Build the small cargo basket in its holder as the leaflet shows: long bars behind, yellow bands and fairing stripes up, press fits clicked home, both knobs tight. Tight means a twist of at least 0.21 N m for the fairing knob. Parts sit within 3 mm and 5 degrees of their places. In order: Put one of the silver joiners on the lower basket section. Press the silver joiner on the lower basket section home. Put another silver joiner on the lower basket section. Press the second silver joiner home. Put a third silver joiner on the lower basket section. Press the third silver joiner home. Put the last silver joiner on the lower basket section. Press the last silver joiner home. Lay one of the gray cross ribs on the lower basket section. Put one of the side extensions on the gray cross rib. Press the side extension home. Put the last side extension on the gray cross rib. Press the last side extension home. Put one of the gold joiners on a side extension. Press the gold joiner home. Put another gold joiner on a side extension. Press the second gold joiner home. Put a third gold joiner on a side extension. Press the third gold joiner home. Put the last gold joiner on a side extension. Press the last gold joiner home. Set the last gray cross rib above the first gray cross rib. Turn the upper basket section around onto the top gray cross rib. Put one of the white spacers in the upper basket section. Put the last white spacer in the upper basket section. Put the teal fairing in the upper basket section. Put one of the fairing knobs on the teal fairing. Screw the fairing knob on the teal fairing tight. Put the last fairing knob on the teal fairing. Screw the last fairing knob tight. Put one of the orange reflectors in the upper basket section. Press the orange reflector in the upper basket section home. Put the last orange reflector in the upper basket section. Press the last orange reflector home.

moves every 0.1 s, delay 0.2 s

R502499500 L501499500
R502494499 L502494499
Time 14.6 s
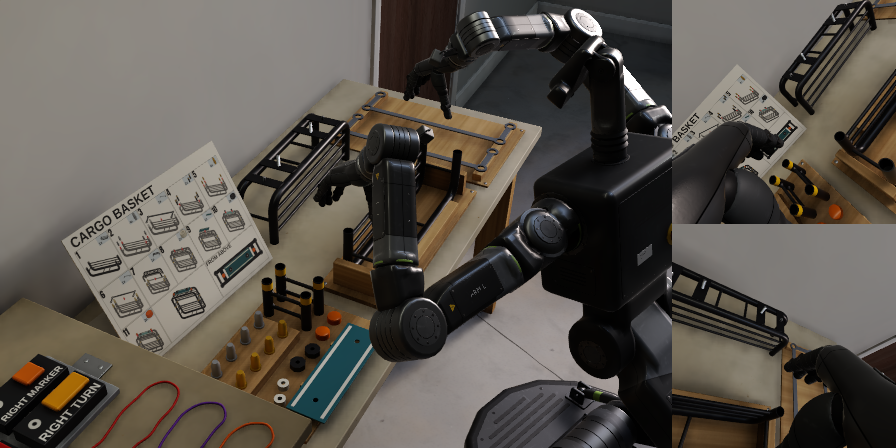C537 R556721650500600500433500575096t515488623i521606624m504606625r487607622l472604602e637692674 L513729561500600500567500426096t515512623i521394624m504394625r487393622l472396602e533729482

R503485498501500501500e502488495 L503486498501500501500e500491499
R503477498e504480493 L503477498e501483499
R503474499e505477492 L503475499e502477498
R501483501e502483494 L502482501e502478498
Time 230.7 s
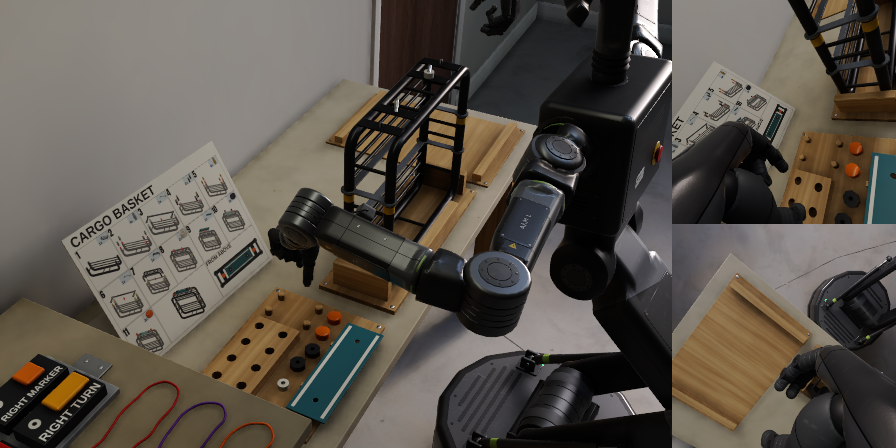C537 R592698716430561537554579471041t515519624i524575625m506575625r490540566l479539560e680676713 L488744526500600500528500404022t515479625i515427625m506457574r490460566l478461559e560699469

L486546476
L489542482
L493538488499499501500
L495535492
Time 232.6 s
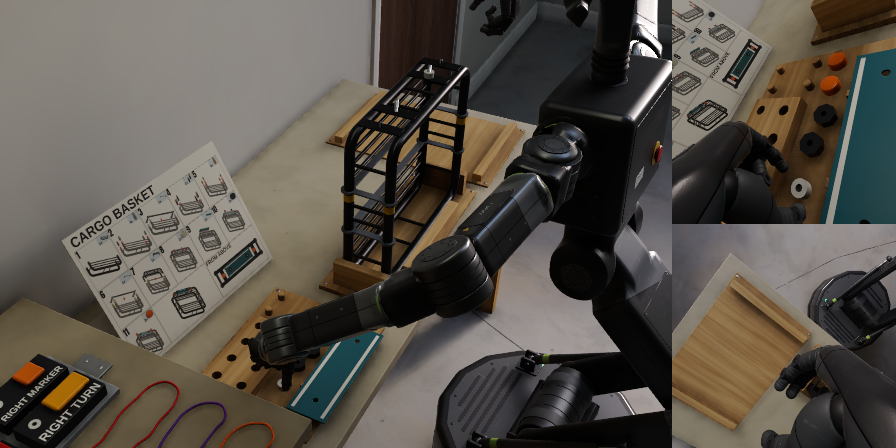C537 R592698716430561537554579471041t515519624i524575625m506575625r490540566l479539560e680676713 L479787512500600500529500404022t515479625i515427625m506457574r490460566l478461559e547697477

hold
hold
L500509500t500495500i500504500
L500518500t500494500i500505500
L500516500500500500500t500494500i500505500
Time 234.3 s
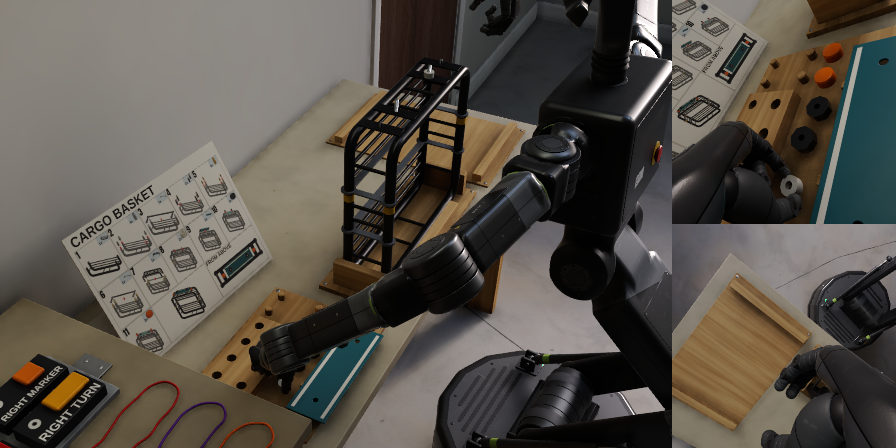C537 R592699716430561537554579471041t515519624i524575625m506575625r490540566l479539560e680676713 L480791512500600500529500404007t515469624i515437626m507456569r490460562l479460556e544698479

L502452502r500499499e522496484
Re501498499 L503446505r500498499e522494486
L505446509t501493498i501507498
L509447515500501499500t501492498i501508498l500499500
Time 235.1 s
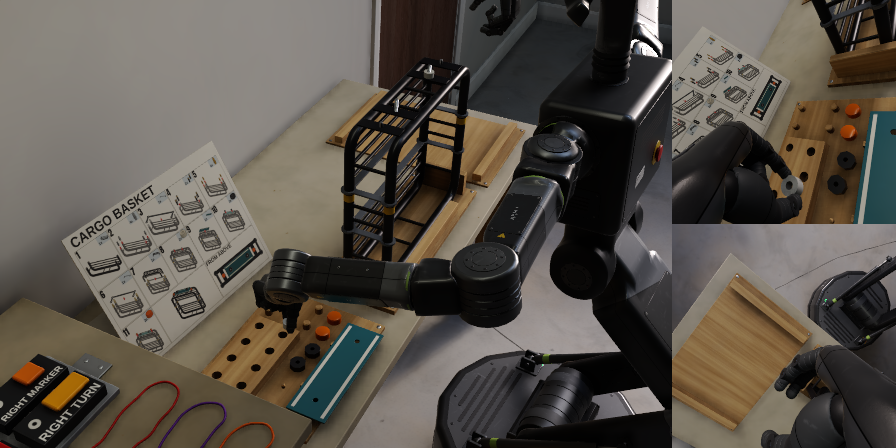C537 R592699716430561537554579471041t515519624i524575625m506575625r490540566l479539560e680675713 L484756519500600500528500404008t515469625i515437626m507456566r490458559l478459553e558695470

L518451532500501499500m500500498l500499499
L518452532500501499500
L518452532
L518452533500502500500
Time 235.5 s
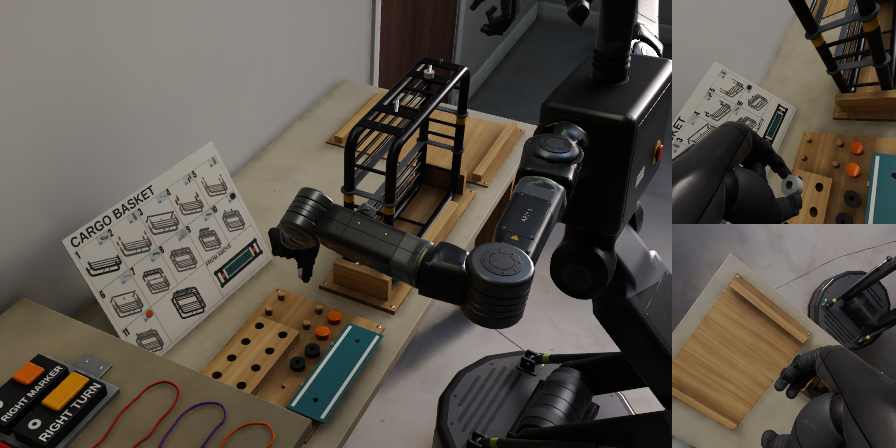C537 R592698716430561537554579471041t515519624i524575625m506575625r490540566l479539560e680675713 L492734533500600500527500404007t516468625i515437626m507455563r490457557l478458551e560694469

L518451533
L518451533
L518451532500501499500t500491498i501510497r499500499
L518452533t500492498i501509497
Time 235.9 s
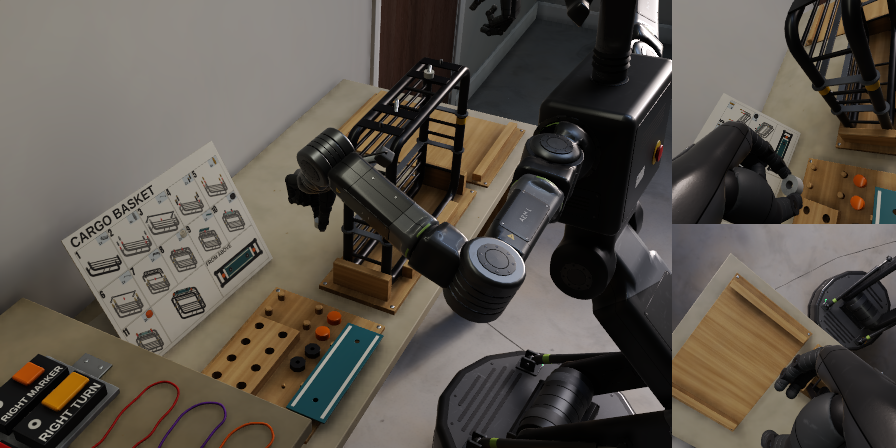C537 R592698716430561537554579471041t515519624i524575625m506575625r490540566l479539560e680675713 L498717544499600500526500403007t516468625i515437626m507455563r490457557l478458551e557694471

L518454533t500493498i501508498m500500501r500501500l501501500
L521457538501501500500t501494498i501505498m500500502r500501502l501501501
L523463541500502500500m500501503r500501503l501501502
L525471547m500501503
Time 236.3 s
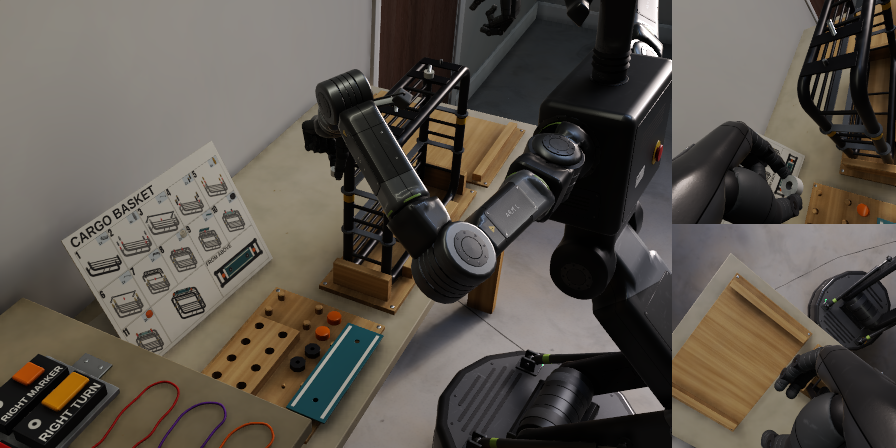C537 R592699717430561537554579471041t515519624i524575625m506575625r490540566l479539560e680675713 L507697558500600500525500403008t515469625i515437626m507455564r490458557l478459551e544690480

L526479550i501506499l500501502e473482531
L527489552500501499500
L528495552
L528499553501502500500
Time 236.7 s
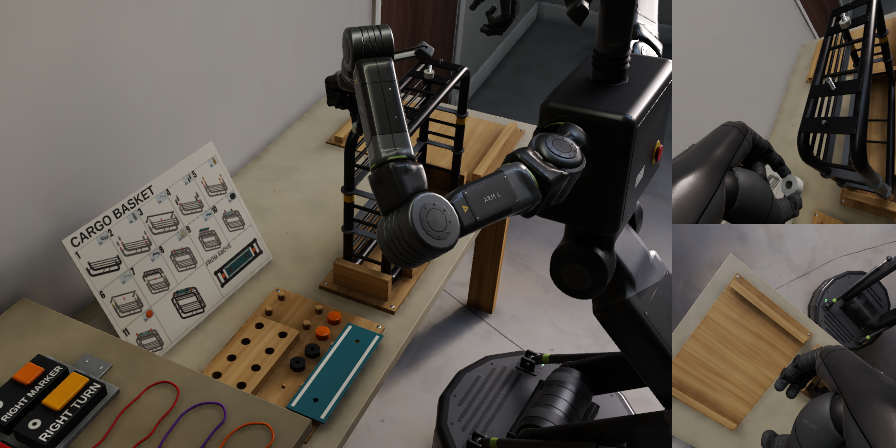C537 R592699717430561537554579471041t515519624i524575625m506575625r490540566l479539560e680675713 L517688578500600499523499403007t516469624i515436626m507456567r490458559l478460554e532683492

L528500554
L528502552e481483541
L526504548e484484541
L521506538i501507498m500500501r500500501e489488532
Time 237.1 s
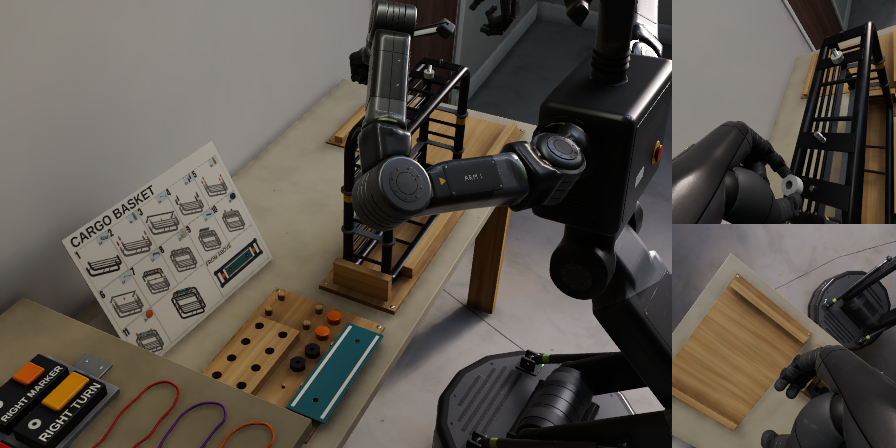C537 R592699717430561537554579471041t515519624i524575625m506575625r490540566l479539560e680675713 L528688599500600499521499402007t516469624i515436626m507456567r490458559l478460554e523677508

L515508527e493493522
L507506513e497497512
hold
Lt501494499
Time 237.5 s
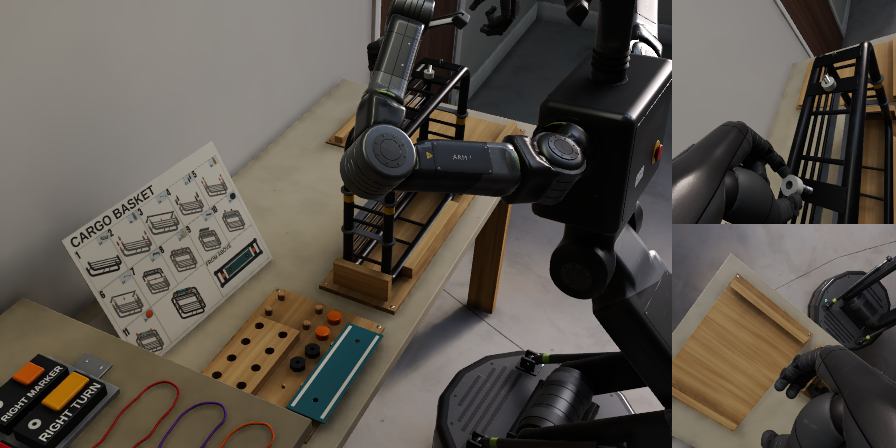C537 R592699717430561537554579471041t515519624i524575625m506575625r490540566l479539560e680675713 L535691611500600499521499402007t516469624i516437626m507457567r490458560l478460554e520674517

Li500506499
hold
L500499499500501500500
L500500499
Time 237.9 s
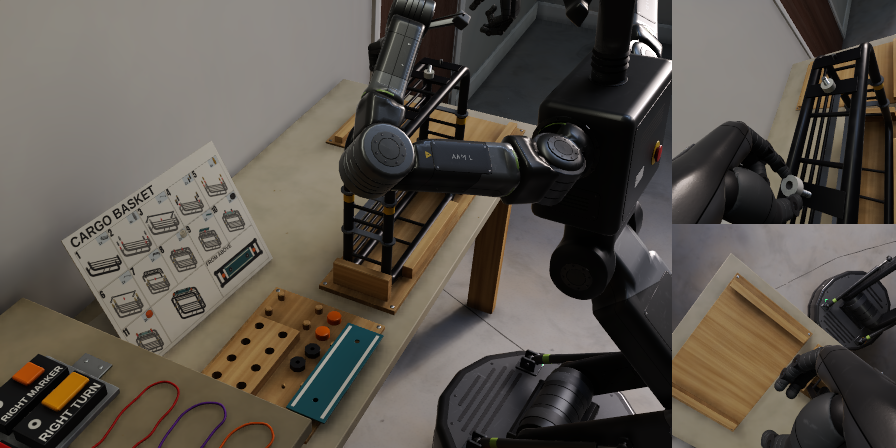C537 R592699717430561537554579471041t515519624i524575625m506575625r490540566l479539560e680675713 L535691611500600500521500402008t516469625i515436626m507457567r490458560l478460554e520674518

L500504498500500501500
L500508497
L500512497501500501500
L500514498
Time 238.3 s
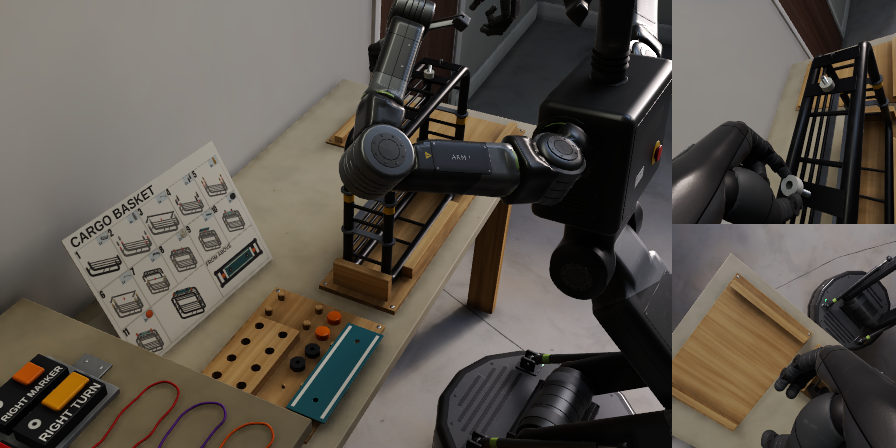C537 R592699717430561537554579471041t515519624i524575625m506575625r490540566l479539560e680675713 L535692611499600500521500402008t516469625i515436626m507457567r490458560l478460554e520674518

L500515499
L500515499
L500510499
hold
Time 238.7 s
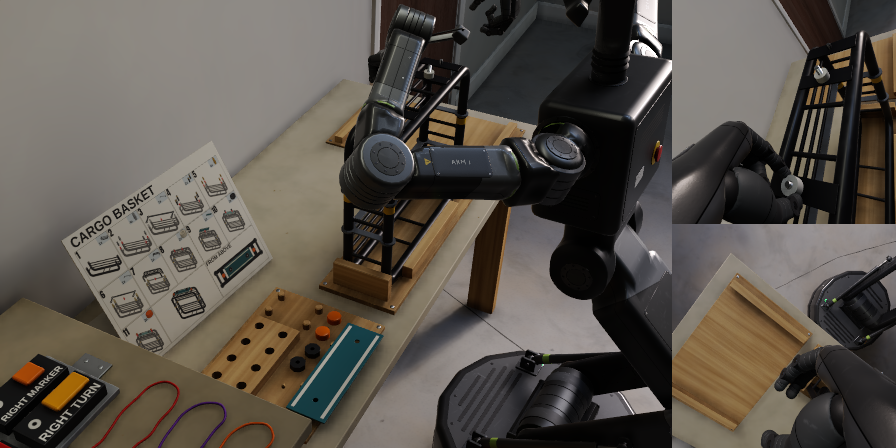C537 R592699717430561537554579471041t515519624i524575625m506575625r490540566l479539560e680675713 L535698610499600501521501402008t516469625i515436626m507457567r490458560l478460554e520678515

L500500500
hold
hold
hold
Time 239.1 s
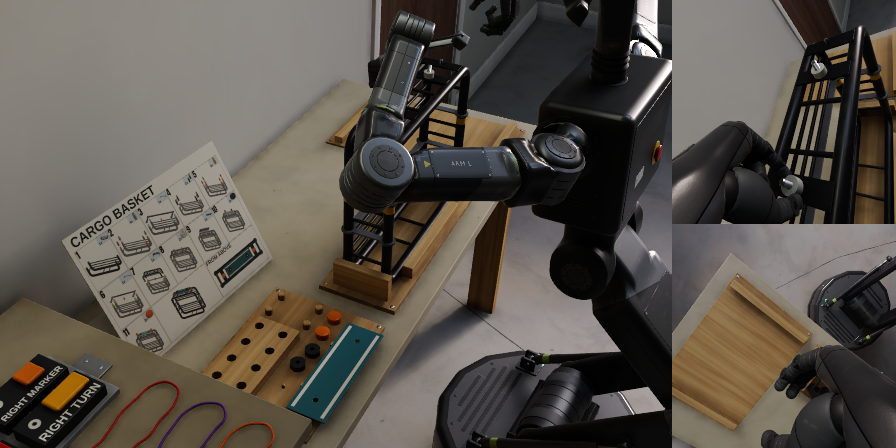C537 R592699717430561537554579471041t515519624i524575625m506575625r490540566l479539560e680675713 L535700610499600501521501402008t516469625i515436626m507457567r490458560l478460554e520679515

hold
L500500498
L500500497
hold
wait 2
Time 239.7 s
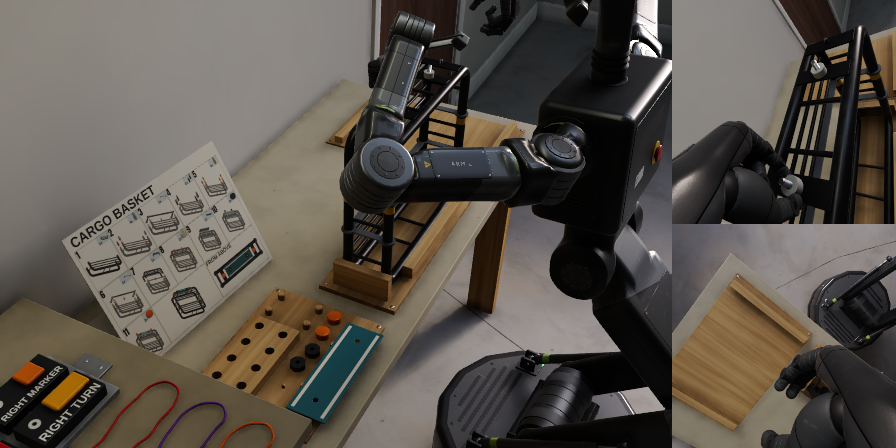C537 R592699717430561537554579471041t515519624i524575625m506575625r490540566l479539560e680675713 L535700610499600501521501402008t516469625i515436626m507457567r490458560l478460554e520679514

Lt500497499i501504499
Lt500499500i500501500
Lt500501500i500499500
Lt500502500i500498500
Lt500503500i500498500
Lt500503500i499497500
Lt500507500i500492500m500500502r500500502l500500502
Lt500512500i500486499
Lt500516500i501483499m499499504
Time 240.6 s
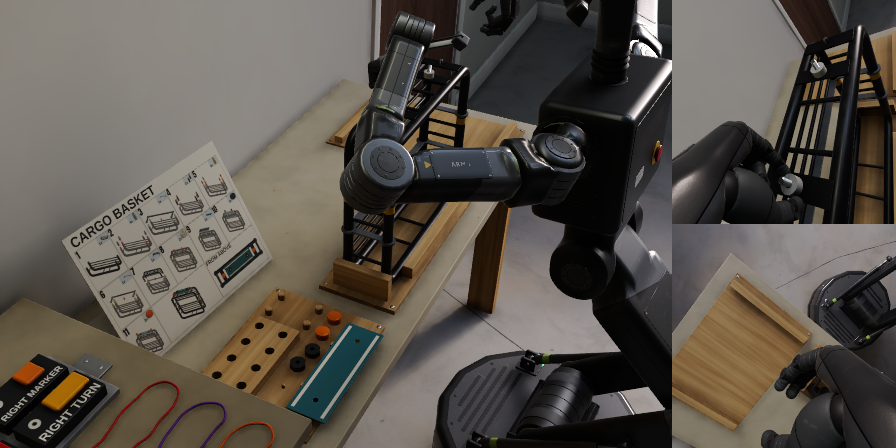C537 R592699717430561537554579471041t515519624i524575625m506575625r490540566l479539560e680675713 L535700610499600501521501402015t515473625i515431626m507456568r490458561l478460555e520679514

Lt500517499i500485499m499500505r500500502l501500502
Lt500518500i500486500r500500502
Lt500516500i500487500r500500502
Ll500500501
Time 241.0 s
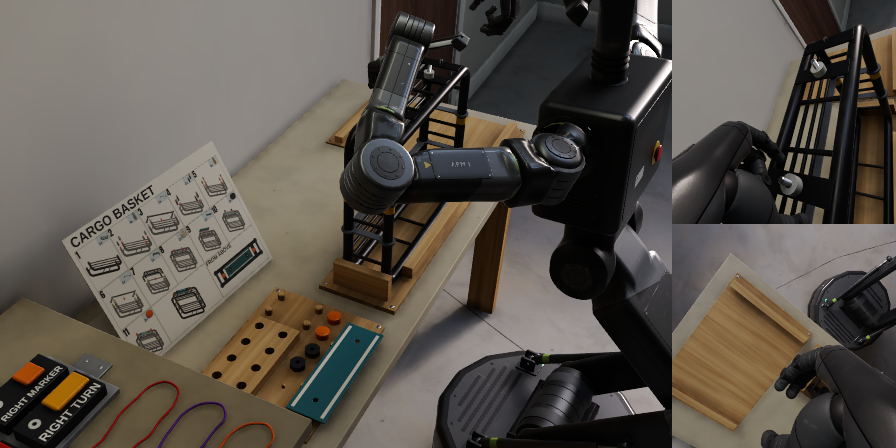C537 R592699717430561537554579471041t515519624i524575625m506575625r490540566l479539560e680675713 L534700610499600501521501402044t515493624i515411625m506456573r490458563l478460557e520679514

Li500496500r500501501l500500501
Lr500501501
hold
L501495499r500501501l500501501
L501486499
L498476494500499500500l501501501
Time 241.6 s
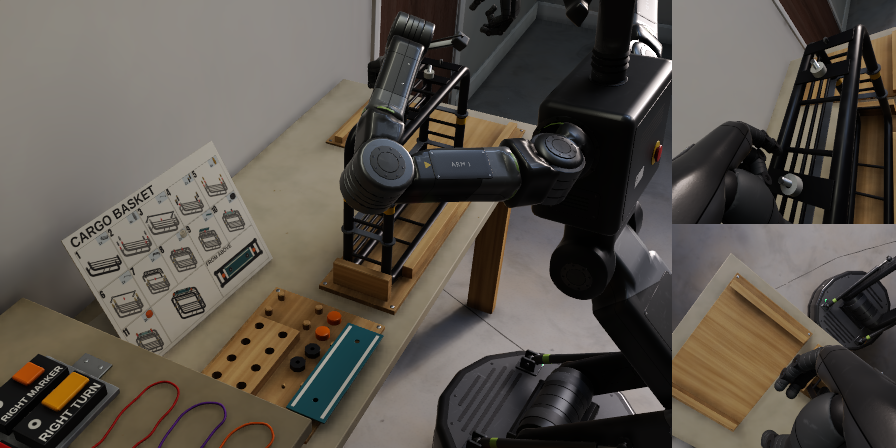C537 R592699717430561537554579471041t515519624i524575625m506575625r490540566l479539560e680675713 L534700610499600501521501402059t515504625i515403625m506457574r490459565l478460559e520679514

L492470484500497500500
L486473471500494500500
L479484458500492500500
L475494450500491500500e520510458
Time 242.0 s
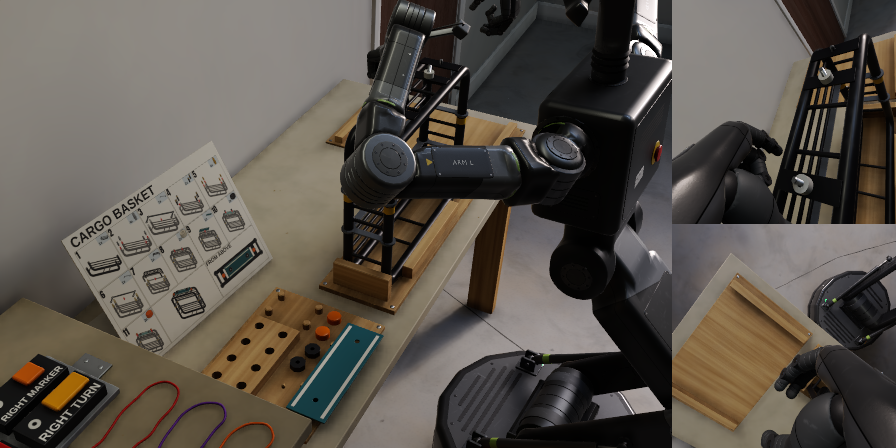C537 R592699717430561537554579471041t515519624i524575625m506575625r490540566l479539560e680675713 L533691606498600501523501403059t515504625i515403625m506457574r490460566l479461560e522676512

L472499447500490500500
L473500448500490500500
L473501448499489500500
L475505449499489500500
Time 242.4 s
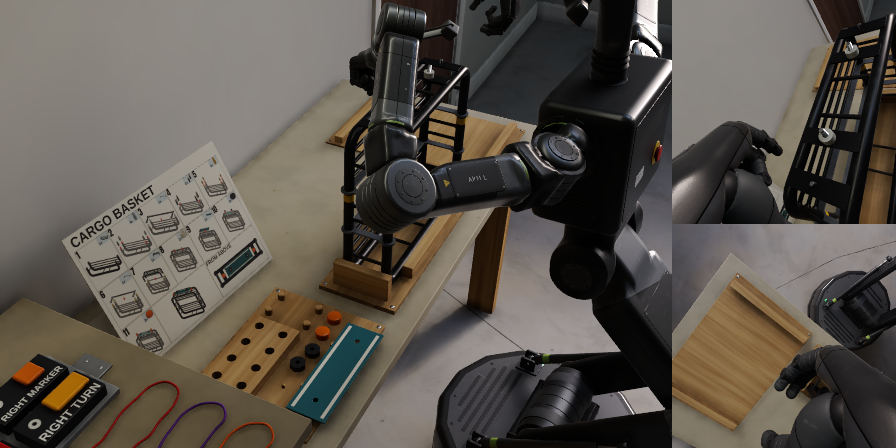C537 R592699717430561537554579471041t515519624i524575625m506575625r490540566l479539560e680675713 L522688587498600501536502407059t515504625i515403625m506457574r490460566l479461560e530681495

L477512450500489500500
L480522453500489500500
L484531456500488500500
L490539461499488500500
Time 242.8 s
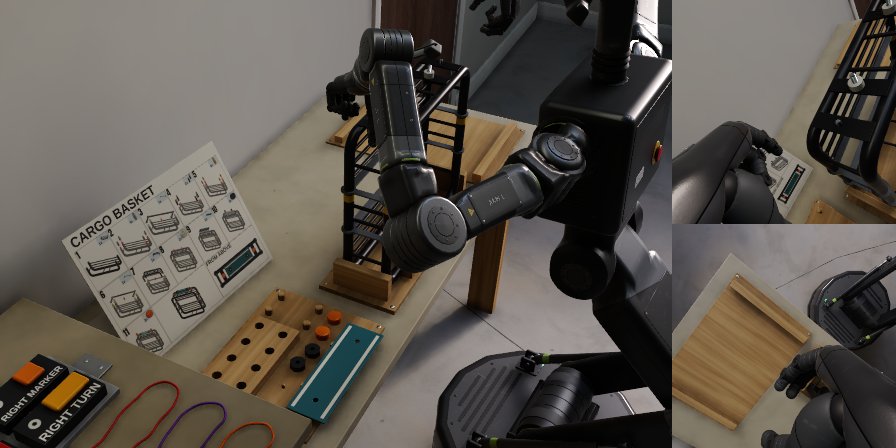C537 R592699717430561537554579471041t515519624i524575625m506575625r490540566l479539560e680675713 L514691569499600501548501412059t515504625i515403625m506457574r490460566l479461560e538687485

L494545466499489500500e542517472
L496548471500490500500e542515476
L497550473500490500500e542515479
L497549473500490500500
